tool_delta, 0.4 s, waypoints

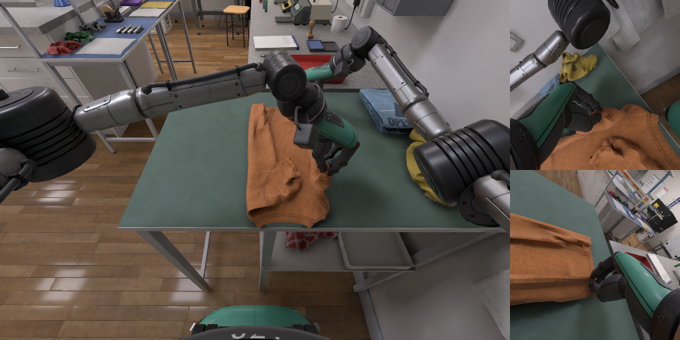R 154 370 564, -5 100 3, -83 -6 56, 0, tips 16 45 122, 21 57 126, 4 55 124, -13 51 122, -28 53 110. L 151 332 275, 3 100 0, -100 3 -3, 0, tips 15 -42 123, 23 -53 126, 4 -53 125, -13 -47 122, -27 -49 109. Base. Head 0 45. Camera 1313, 0 78 63, 100 0 0

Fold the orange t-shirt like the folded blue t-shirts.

R509514503500500500500t502514494i499487495m500497499r500500500l500500500 L498533502500500500500t503482492i497513495m500505498r500500500l500500500 B500500500 E500500
